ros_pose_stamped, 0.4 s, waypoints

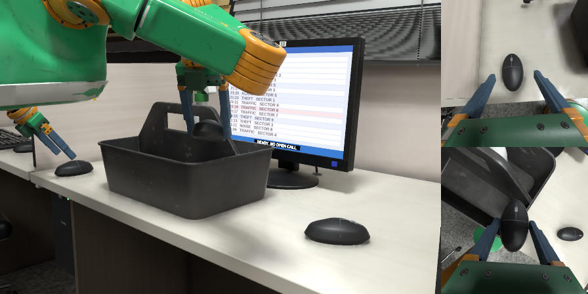R 348 -85 173, 29 15 -94, 47 -88 1, 60. L 301 442 65, 63 0 -77, 0 -100 0, 80. Camera -232 -710 299, 69 70 -18, 72 -70 -1
right_pose: {position: {x: 0.3485, y: -0.0846, z: 0.1727}, orientation: {x: -0.956, y: -0.240, z: -0.162, w: 0.037}}
right_gripper: {position: 0.0601}
left_pose: {position: {x: 0.3010, y: 0.4421, z: 0.0654}, orientation: {x: -0.942, y: -0.002, z: -0.336, w: 0.000}}
left_gripper: {position: 0.0800}

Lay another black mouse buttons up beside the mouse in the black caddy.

right_pose: {position: {x: 0.3632, y: 0.0802, z: 0.1660}, orientation: {x: -0.906, y: -0.413, z: -0.084, w: 0.048}}
right_gripper: {position: 0.0546}
left_pose: {position: {x: 0.3016, y: 0.4428, z: 0.0638}, orientation: {x: -0.942, y: -0.002, z: -0.336, w: 0.000}}
